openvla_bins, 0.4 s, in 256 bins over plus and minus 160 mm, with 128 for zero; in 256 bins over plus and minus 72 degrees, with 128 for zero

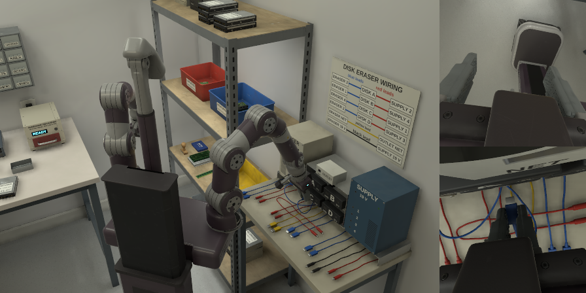R 353 205 1684, 33 71 62, 47 44 -77, 15. L -326 13 1758, 3 86 51, 95 13 -29, 94. Base. Camera 1138, -4 -86 -51

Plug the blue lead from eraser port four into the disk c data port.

126 126 135 128 129 128 0 128 128 128 128 128 128 255 128 128 128
